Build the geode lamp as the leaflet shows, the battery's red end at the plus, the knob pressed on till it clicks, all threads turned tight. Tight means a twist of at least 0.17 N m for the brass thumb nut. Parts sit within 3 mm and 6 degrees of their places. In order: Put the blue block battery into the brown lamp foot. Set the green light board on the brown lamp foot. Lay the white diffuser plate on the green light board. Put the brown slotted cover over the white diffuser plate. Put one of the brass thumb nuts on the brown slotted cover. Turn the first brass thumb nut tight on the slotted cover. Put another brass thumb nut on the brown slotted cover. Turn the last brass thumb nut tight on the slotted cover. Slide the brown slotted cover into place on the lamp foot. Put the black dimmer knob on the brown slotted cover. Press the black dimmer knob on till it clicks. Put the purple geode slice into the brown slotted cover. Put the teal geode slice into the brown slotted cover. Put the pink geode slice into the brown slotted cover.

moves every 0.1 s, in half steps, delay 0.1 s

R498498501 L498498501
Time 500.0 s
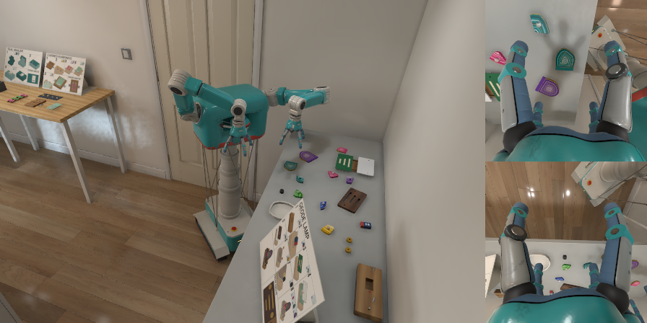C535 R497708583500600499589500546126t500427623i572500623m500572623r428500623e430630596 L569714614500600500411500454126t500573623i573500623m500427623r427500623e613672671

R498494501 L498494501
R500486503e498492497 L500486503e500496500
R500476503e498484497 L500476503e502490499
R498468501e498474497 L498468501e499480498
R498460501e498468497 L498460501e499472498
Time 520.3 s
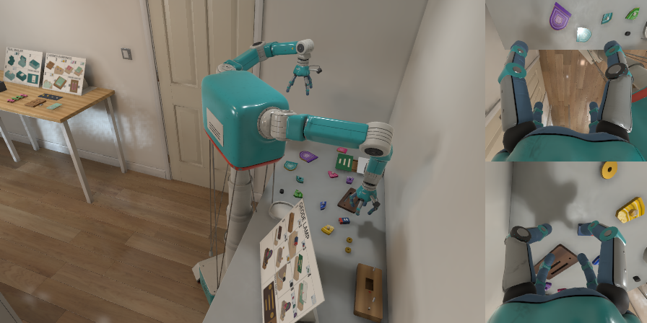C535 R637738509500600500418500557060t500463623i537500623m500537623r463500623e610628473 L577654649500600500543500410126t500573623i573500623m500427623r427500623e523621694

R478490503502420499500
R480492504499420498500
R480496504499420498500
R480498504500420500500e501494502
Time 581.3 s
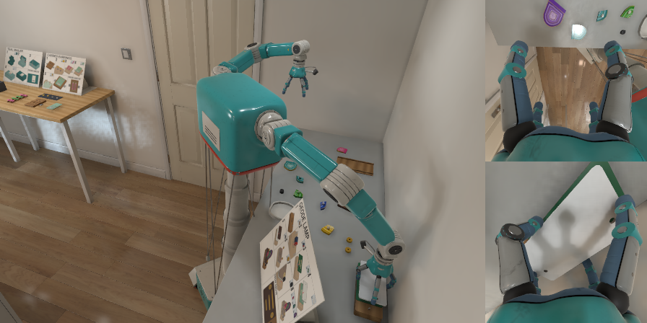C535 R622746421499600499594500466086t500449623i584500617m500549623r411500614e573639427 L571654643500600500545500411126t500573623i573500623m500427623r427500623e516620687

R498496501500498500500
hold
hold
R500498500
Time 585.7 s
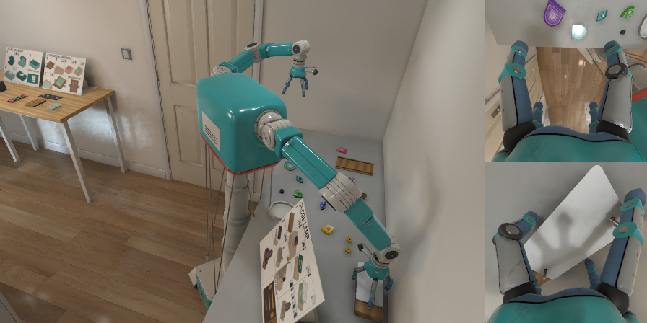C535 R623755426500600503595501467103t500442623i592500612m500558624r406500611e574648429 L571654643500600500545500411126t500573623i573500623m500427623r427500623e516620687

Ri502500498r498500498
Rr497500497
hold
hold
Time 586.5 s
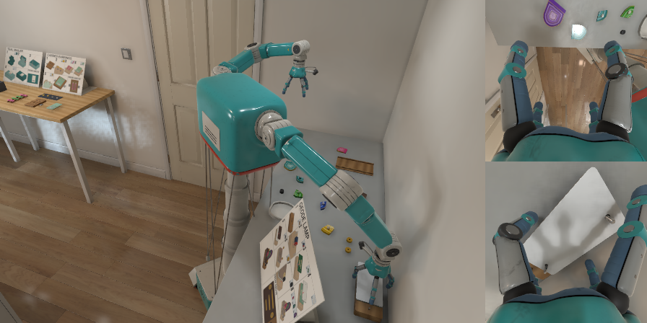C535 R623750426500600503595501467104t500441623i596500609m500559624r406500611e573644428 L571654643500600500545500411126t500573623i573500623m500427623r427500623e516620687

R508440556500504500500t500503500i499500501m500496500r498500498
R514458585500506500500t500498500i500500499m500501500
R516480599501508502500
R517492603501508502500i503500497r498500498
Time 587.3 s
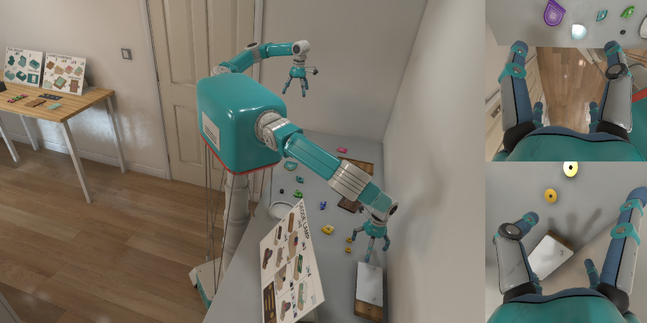C535 R628738461500600502591501459101t500442623i593500611m500557624r409500613e579639431 L571654643500600500545500411126t500573623i573500623m500427623r427500623e516620687

R517502603500508500500
R515502604500508500500
R515500604498510501500
R517500603498508501500
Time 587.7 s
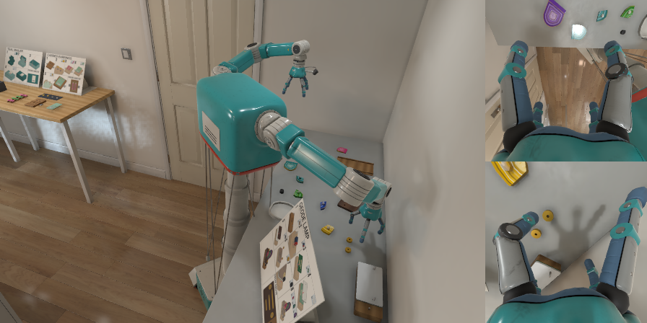C535 R632739484500600502589501453101t500442623i593500611m500557624r405500609e587650439 L571654643500600500545500411126t500573623i573500623m500427623r427500623e516620687

R515500604500508500500
R514500602500508500500
R517500603500508500500
R517502605500508500500
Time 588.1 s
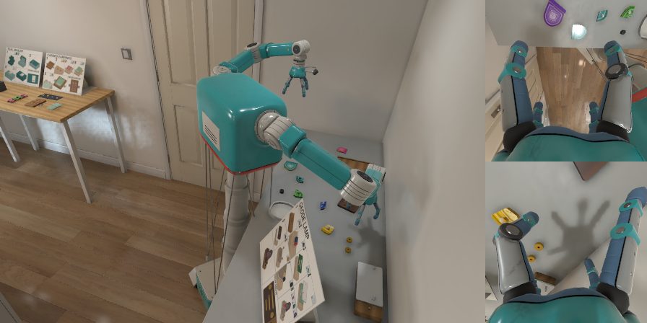C535 R636740507500600501585500448101t500442623i593500611m500557624r404500609e596660452 L571654643500600500545500411126t500573623i573500623m500427623r427500623e515620687

R514502602500508500500
R514502602500508500500
R517506603500508500500
R514514600500508500500
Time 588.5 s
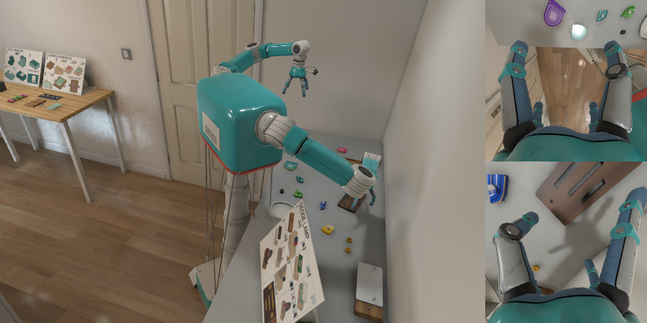C535 R640741530500600500582500443101t500442623i593500611m500557624r404500609e603668470 L571654643500600500545500411126t500573623i573500623m500427623r427500623e515620687

R511530584499506498500
R509542560499504498500
R503542534
R501534512
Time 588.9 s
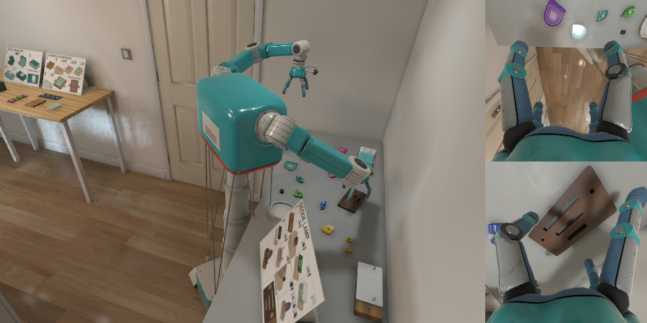C535 R643747549500600500579500439101t500442623i593500611m500557624r404500609e605673490 L571654643500600500545500411126t500573623i573500623m500427623r427500623e515620687

R499518502
R498504499500502500500
hold
hold
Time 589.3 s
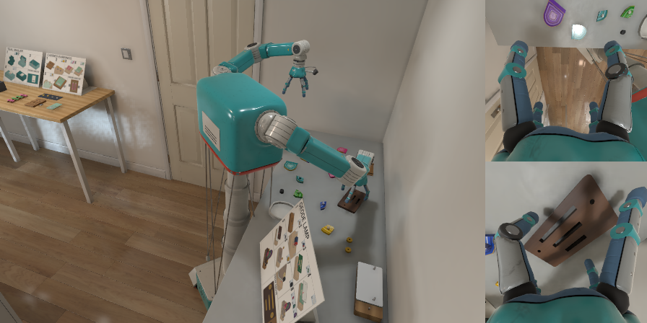C535 R643752550500600500579500438101t500442623i593500611m500557624r404500609e604675494 L571654643500600500545500411126t500573623i573500623m500427623r427500623e516620687

hold
R499508498
R501522496
R499530498498500499500
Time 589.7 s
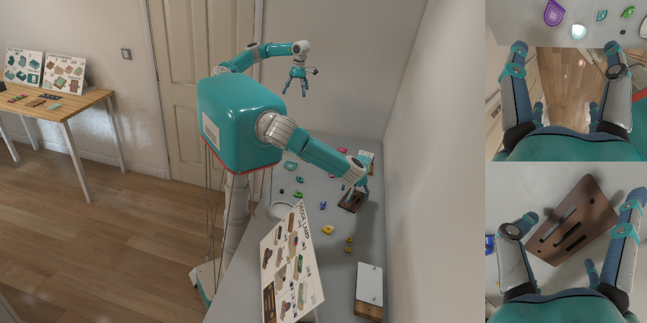C535 R643753550500600500578500438101t500442623i593500611m500557624r404500609e604676494 L571654643500600500545500411126t500573623i573500623m500427623r427500623e516620687

R499532498
R498526501
R499518498
hold
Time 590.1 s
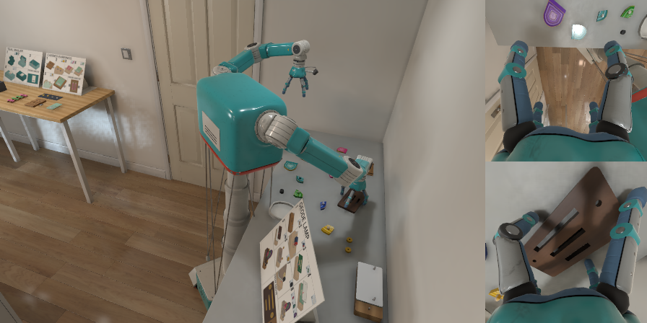C535 R644760550500600499578499438101t500442623i593500611m500557624r404500609e603678497 L571654643500600500545500411126t500573623i573500623m500427623r427500623e516620687

hold
Rt500504500i503500497m500498500
Rt500505500m500497500
hold
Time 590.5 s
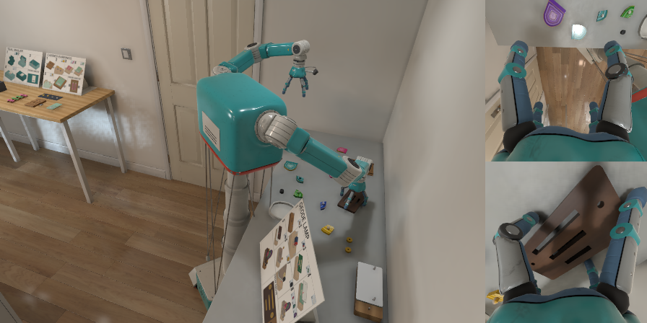C535 R644761550500600499578499438101t500443623i593500611m500557624r404500609e602679498 L571654643500600500545500411126t500573623i573500623m500427623r427500623e516620687

Rt500503500m500497500
Rm500496500
hold
Rt500502500m500496500
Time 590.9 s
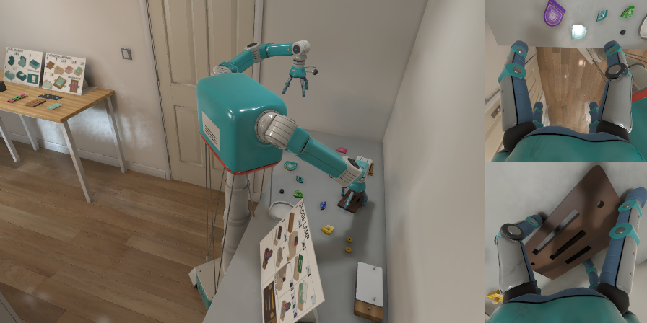C535 R644761550500600499578499438092t500448623i593500612m500553624r404500609e602679498 L571654643500600500545500411126t500573623i573500623m500427623r427500623e516620687

Rt500503500m500496500
Rm500496500
Rt500499500m500499500
Rt500503500i502500498m500494500r501500500
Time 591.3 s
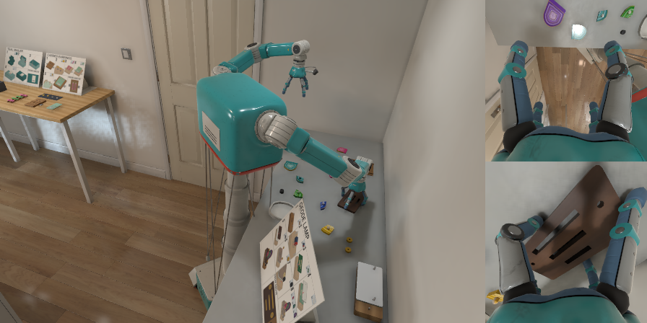C535 R644761550500600499578499438088t500449623i593500612m500550624r404500609e602679498 L571654643500600500545500411126t500573623i573500623m500427623r427500623e515620687

Rt500507500i499500501m500489499r504500503
Ri497500503r506500505
Rt500508499i496500503m500489499r505500504
Rt500509499i495500503r504500503
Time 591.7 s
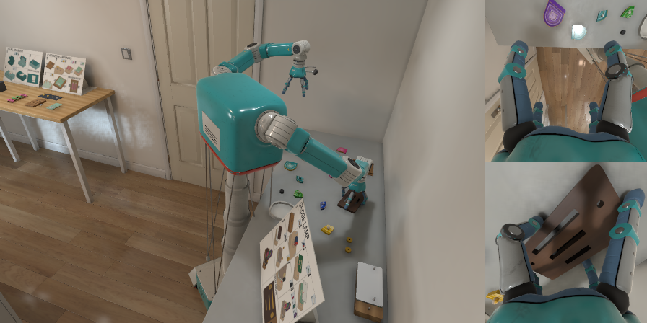C535 R644761550500600499578499438086t500449623i591500613m500549623r410500614e602679498 L571654643500600500545500411126t500573623i573500623m500427623r427500623e515620687

Ri496500503
Rt500508500i494500504m500489499r504500503
R498494499
R498480499i496500503
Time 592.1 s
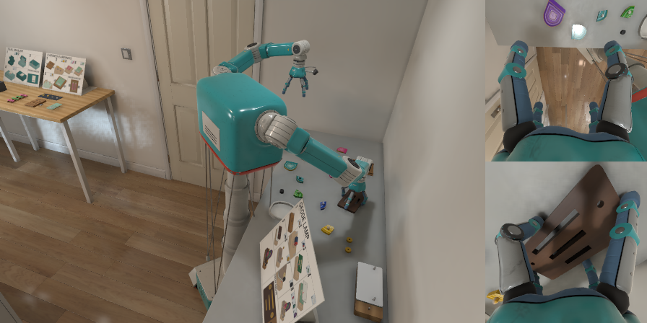C535 R644761550500600498578499438085t500450623i588500615m500549623r411500615e602679498 L571654643500600500545500411126t500573623i573500623m500427623r427500623e515620687

R497460497
R495440489500506500500
R489428476499518498500
R475436449499536496500
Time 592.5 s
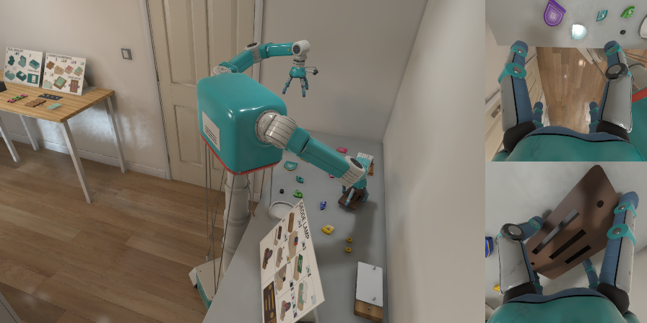C535 R643754549501600499577499436086t500450623i588500616m500549623r411500615e604676493 L571654643500600500545500411126t500573623i573500623m500427623r427500623e516620687

R464452423499552496500
R457468408498562494500
R456480404498568492500
R456486404500570492500
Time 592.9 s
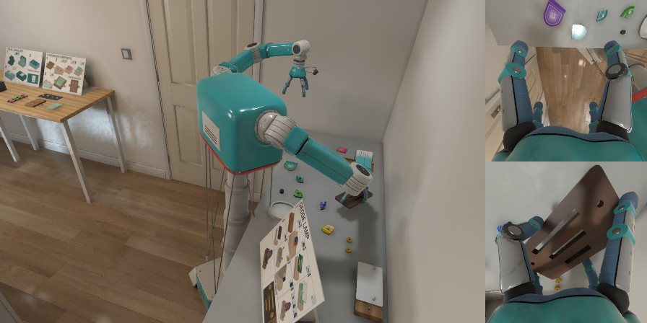C535 R637743534504600497550495414086t500450623i588500616m500549623r411500615e603671473 L571654643500600500545500411126t500573623i573500623m500427623r427500623e515620687

R457488406502572491500
R456490404502572491500e448488413
R458490404504572491500e446482418
R460490401504572491500
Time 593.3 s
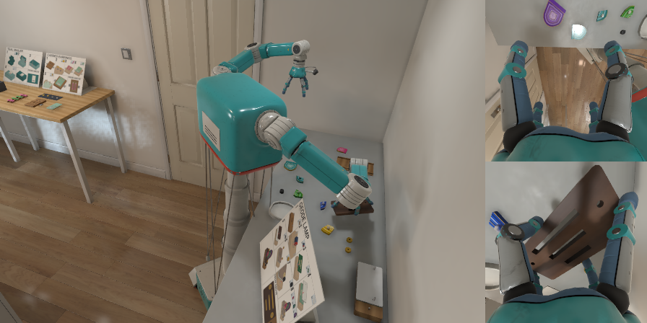C535 R628741513509599494498494400085t500450623i588500616m500549623r411500615e593668453 L571654643500600500545500411126t500573623i573500623m500427623r427500623e516620687

R462490403506572492500
R466492402506574492500
R470492400506574492500
R473492397509574493500
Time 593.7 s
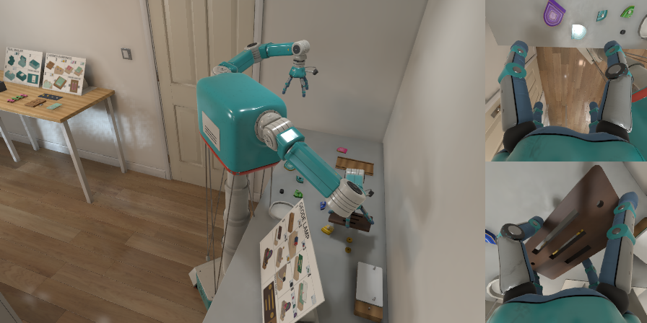C535 R620740492513599492446500416085t500450623i588500616m500549623r411500615e581660437 L571654643500600500545500411126t500573623i573500623m500427623r427500623e516620687

R478490400509570495500
R484490399508570498500
R492490396508568498500
R499488394510566499500
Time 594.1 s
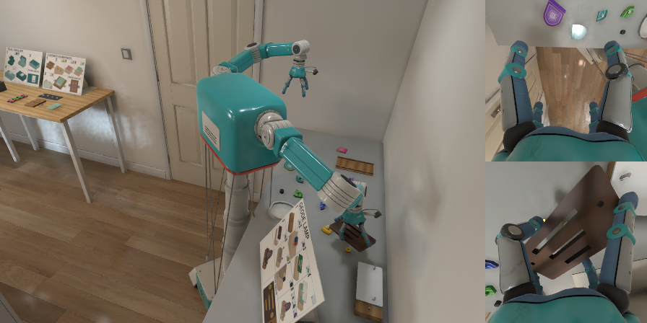C535 R615738469512599491410507457085t500450623i588500616m500549623r411500615e571645427 L570654643500600500545500411126t500573623i573500623m500427623r427500623e516620687

R506486396511562501500
R515490398509558504500
R519496399509556504500
R519512414509548504500
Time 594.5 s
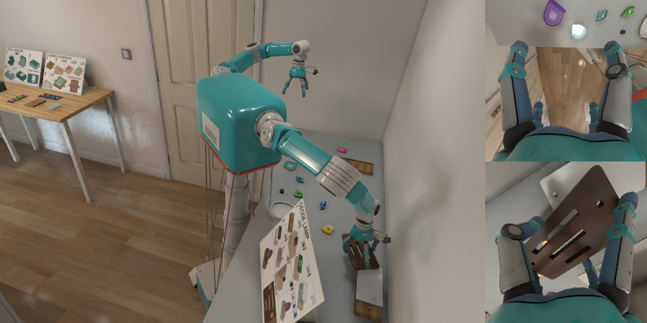C535 R616736446508599494400508504085t500450623i588500616m500549623r411500615e568630425 L570654643500600500545500411126t500573623i573500623m500427623r427500623e516620687

R516528433507536504500
R509536460503520503500
R503532482501508502500
R501518496
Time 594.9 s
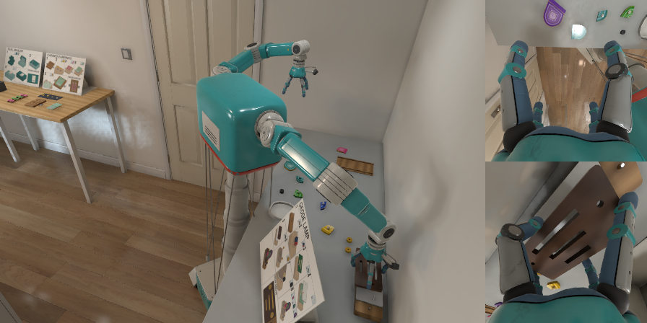C535 R620742432504600498405505531085t500450623i588500616m500549623r411500615e566637424 L570654643500600500545500411126t500573623i573500623m500427623r427500623e515620687

hold
hold
R498496499
hold
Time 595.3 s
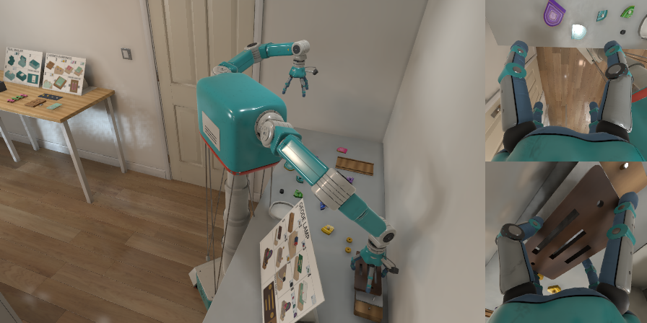C535 R620745431504600497405504532085t500450623i588500616m500549623r411500615e566641424 L571654643500600500545500411126t500573623i573500623m500427623r427500623e515620687

hold
hold
R499498498
R503498495
R504500491499502498500
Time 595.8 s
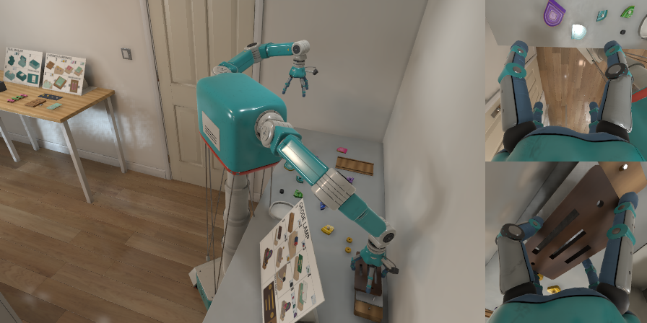C535 R620745431504600497405504532085t500450623i588500616m500549623r411500615e566641424 L571654643500600500545500411126t500573623i573500623m500427623r427500623e515620687

R504500491
R504500491
R504500491
R504502491
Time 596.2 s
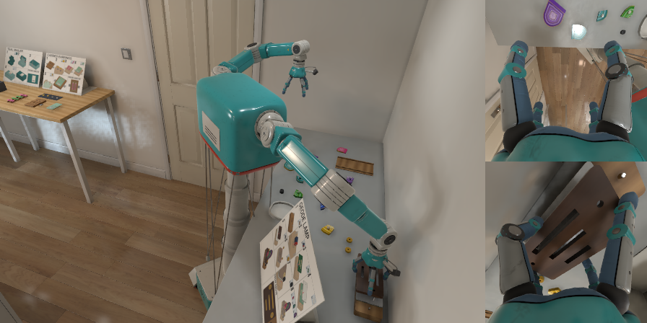C535 R621745429505600497406505533085t500450623i588500616m500549623r411500615e566642424 L570654643500600500545500411126t500573623i573500623m500427623r427500623e515620687

R504502491
R504500491
R504498491499502498500
R503500495
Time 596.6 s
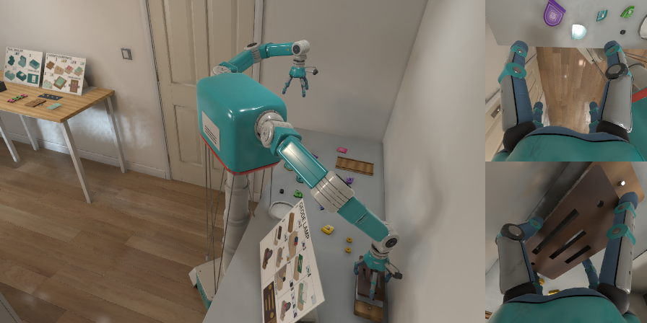C535 R622746427505600497406505533085t500450623i588500616m500549623r411500615e566643424 L571654643500600500545500411126t500573623i573500623m500427623r427500623e515620687

R499502498500500500500
R499502498
R499502498
R498504501
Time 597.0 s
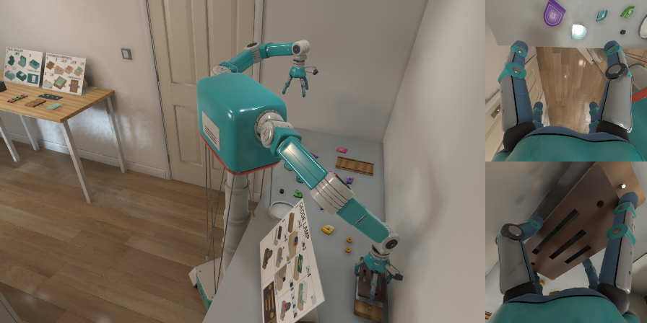C535 R622747426505600497406506534085t500450623i588500616m500549623r411500615e566645424 L571654643500600500545500411126t500573623i573500623m500427623r427500623e515620687

R498504501
R500504500
R499506498
R498506499
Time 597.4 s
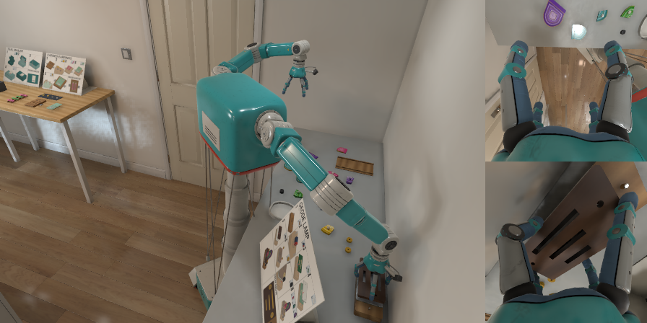C535 R623749426505600497406506534085t500450623i588500616m500549623r411500615e566646424 L570654643500600500545500411126t500573623i573500623m500427623r427500623e515620687

R498506501
R498506501
R500504500
R499502498
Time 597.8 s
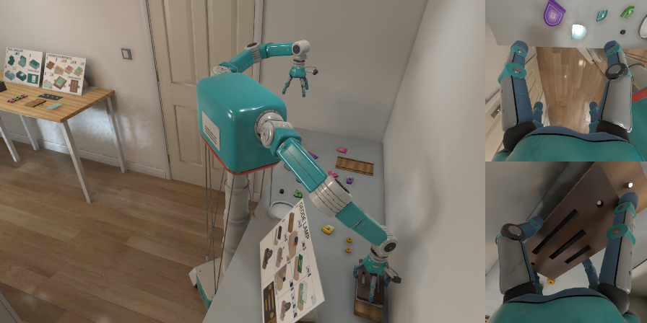C535 R622751426505600497406506534085t500450623i588500616m500549623r411500615e566648425 L571654643500600500545500411126t500573623i573500623m500427623r427500623e515620687

hold
hold
hold
R495498504t500512499i498500501m500483498
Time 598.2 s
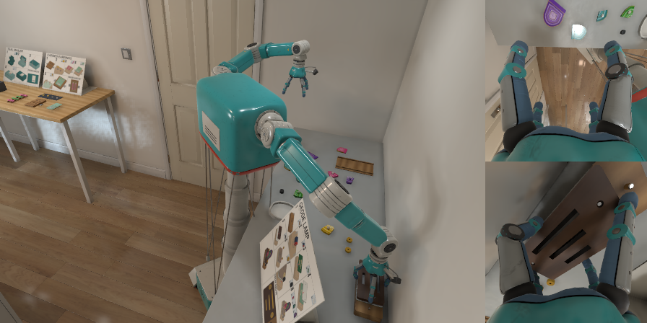C535 R622751426505600497406506534085t500450623i588500616m500549623r411500615e566649425 L570654643500600500545500411126t500573623i573500623m500427623r427500623e515620687

R489498505t500516498m500478497
R481498505501500502500i497500502m500478497
R473498508501500504500t500518498m500478497
R467500509502500506500
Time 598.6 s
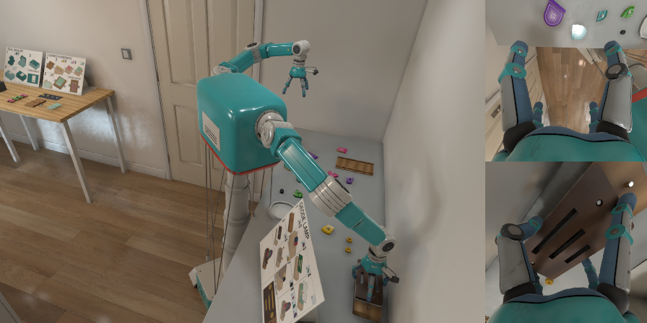C535 R620751427505600497406505533084t500449623i587500616m500547623r411500615e565648424 L571654643500600500545500411126t500573623i573500623m500427623r427500623e516620687

R468500511
R466502512502502506500
R467502509
R471502508503500503500
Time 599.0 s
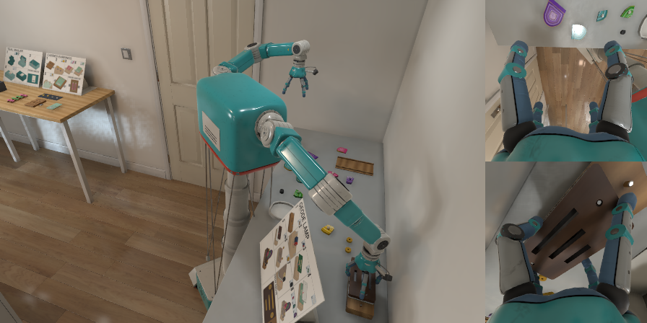C535 R615751429502600497406502534084t500449623i587500616m500547623r411500615e564645424 L571654643500600500545500411126t500573623i573500623m500427623r427500623e516620687

R477500507503500503500
R484500502
R490500501
hold
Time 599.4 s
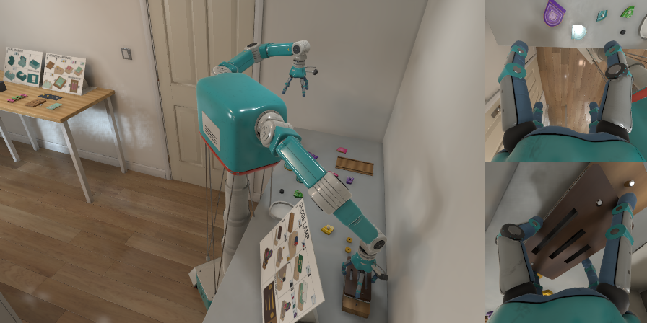C535 R612752430501600498406501533084t500449623i587500616m500547623r411500615e564644423 L571654643500600500545500411126t500573623i573500623m500427623r427500623e516620687

hold
hold
R498496501500500500500
hold
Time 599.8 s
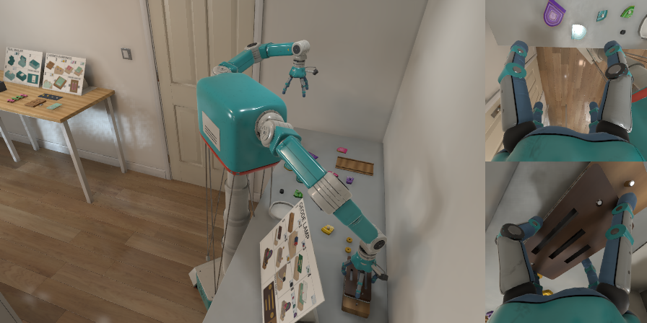C535 R612751430501600498406501533084t500449623i587500616m500547623r411500615e564644423 L571654643500600500545500411126t500573623i573500623m500427623r427500623e516620687

hold
hold
R498496501
hold
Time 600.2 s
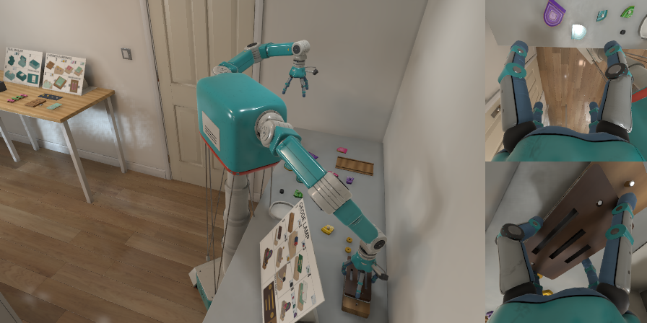C535 R612751430501600498406501533084t500450623i587500616m500547623r411500615e564644423 L571654643500600500545500411126t500573623i573500623m500427623r427500623e515620687

hold
hold
Rt500512499i499500501m500484498r503500502
Rt500504500i499500500m500495500r501500501
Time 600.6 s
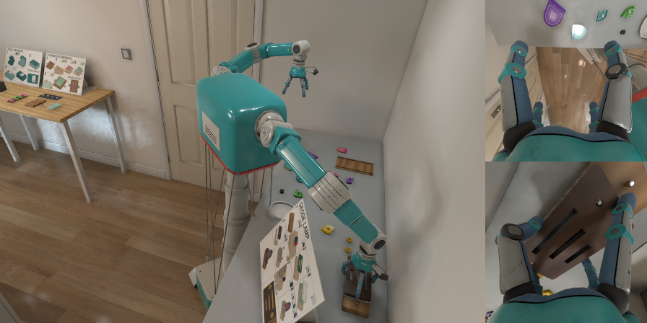C535 R612751430501600498406501533084t500450623i587500616m500547623r411500615e564644423 L571654643500600500545500411126t500573623i573500623m500427623r427500623e515620687

Rt500499500i501500500m500501500r499500500
Rt500498500i499500501m500502500
R499498498t500497500m500503500
R499498498t500496500m500505500
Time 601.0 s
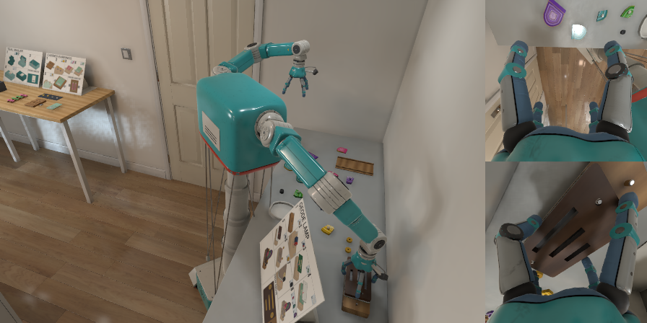C535 R612751430501600498406501533089t500447623i587500616m500549624r411500615e564644423 L570654643500600500545500411126t500573623i573500623m500427623r427500623e516620687

Rt500494500i504500497m500509500r496500497
Ri506500495r495500496
Rt500498500i505500496r495500496
Ri506500495r496500496
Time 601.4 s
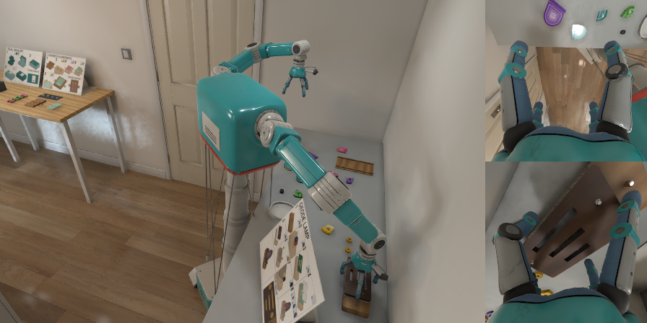C535 R612751430501600498406501533103t500441623i590500614m500557624r408500612e564644423 L570654643500600500545500411126t500573623i573500623m500427623r427500623e516620687

Ri505500496
Rr498500498
hold
Ri501500499
